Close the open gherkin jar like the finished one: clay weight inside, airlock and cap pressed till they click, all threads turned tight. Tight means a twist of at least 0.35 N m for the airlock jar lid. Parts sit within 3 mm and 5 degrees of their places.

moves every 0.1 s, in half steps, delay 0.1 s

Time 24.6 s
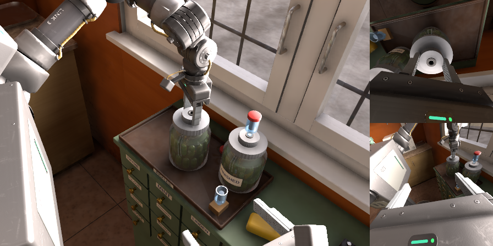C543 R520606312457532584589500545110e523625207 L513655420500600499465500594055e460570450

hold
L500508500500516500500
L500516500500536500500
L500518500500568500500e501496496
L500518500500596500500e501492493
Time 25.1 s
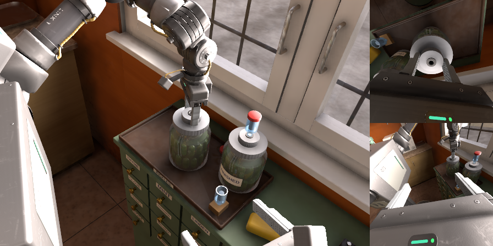C543 R520606312457532584589500545110e523625207 L513655420500600500481500598055e460569450

L500518500500612500500e499490492
L500516500500616500500e499492492
L500516500500614500500e499492492
L500516500500614500500e501490490
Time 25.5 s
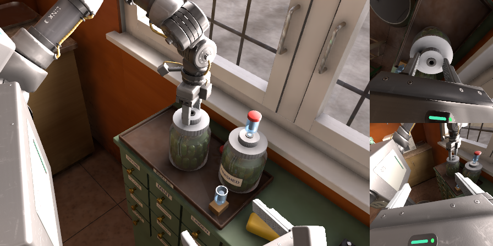C543 R520606312457532584589500545110e522625207 L513655420500600500555500584055e459566448

L500516500500614500500e502494494
L500516500500614500500e505508504
L500516500500616500500
L500514500500616500500
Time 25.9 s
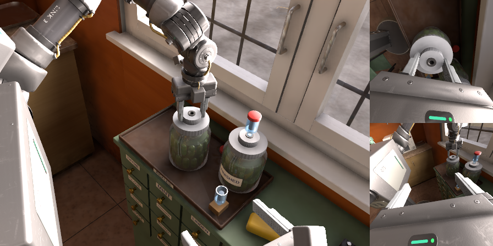C543 R520606312457532584589500545110e522625207 L513655420500600500598500519055e459564446

L498514499500616500500e502508504
L498514499498614499500e500508506
L498514499498614499500e502508507
L498514499498614499500e502508507
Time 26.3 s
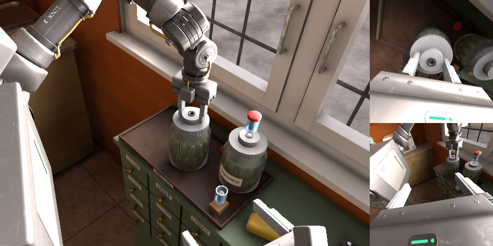C543 R520606312457532584589500545110e523625207 L513655420500600500575500434055e459564446

L498514499498614499500
L498512499497614500500e500508506
L498512499499614502500e502510507
L497512500499616502500e502504504
